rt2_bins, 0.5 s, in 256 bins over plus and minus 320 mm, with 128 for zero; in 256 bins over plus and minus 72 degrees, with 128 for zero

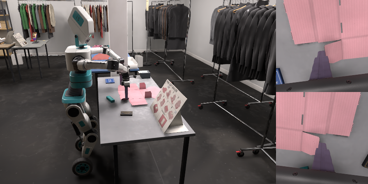R 442 -177 837, 0 -5 -100, 1 -100 5, 0. L 439 197 837, 0 5 -100, 1 -100 -5, 0. Base. Camera 193 -1927 1628, 18 90 -38, 98 -20 1

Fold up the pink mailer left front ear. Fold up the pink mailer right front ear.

0 128 121 114 131 128 127 254 128 135 114 125 128 128 255 128 128 128
